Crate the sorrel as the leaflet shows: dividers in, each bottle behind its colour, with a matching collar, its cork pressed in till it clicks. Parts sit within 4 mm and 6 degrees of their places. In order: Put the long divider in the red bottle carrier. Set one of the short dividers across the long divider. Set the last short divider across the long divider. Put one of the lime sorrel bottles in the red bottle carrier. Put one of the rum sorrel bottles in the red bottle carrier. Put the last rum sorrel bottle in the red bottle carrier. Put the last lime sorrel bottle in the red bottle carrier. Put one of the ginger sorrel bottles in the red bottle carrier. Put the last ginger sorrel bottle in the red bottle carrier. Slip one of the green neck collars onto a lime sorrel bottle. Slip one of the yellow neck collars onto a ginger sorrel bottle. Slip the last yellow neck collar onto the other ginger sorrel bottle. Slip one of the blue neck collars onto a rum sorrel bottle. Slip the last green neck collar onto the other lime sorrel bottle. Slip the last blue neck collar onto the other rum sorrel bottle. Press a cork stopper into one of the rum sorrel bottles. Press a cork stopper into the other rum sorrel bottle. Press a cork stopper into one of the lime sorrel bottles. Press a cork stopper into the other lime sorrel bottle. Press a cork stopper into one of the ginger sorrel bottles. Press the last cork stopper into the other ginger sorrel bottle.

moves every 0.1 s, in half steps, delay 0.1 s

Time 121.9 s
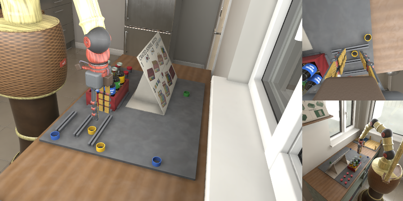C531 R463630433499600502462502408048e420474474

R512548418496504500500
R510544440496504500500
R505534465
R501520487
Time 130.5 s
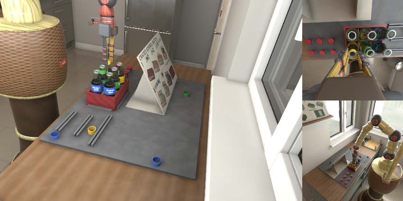C531 R456612522499600500477500403030e413447527

R498508499
R498508499
R497508498
R497508498
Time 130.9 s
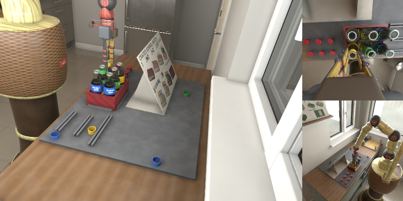C531 R456614522499600500477500403030e414449527

R497508498
R498508499
R498506499
R498502499
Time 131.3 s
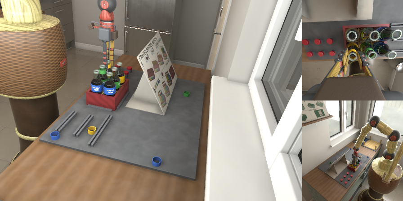C531 R456616522499600500477500403030e416450527

hold
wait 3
R499498497500500500515
hold
hold
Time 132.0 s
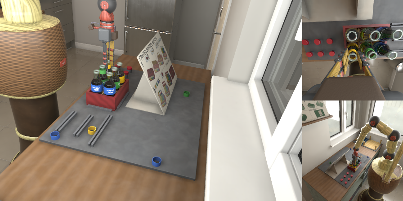C531 R456617522499600500477500403030e416451527

hold
R496496500
hold
hold
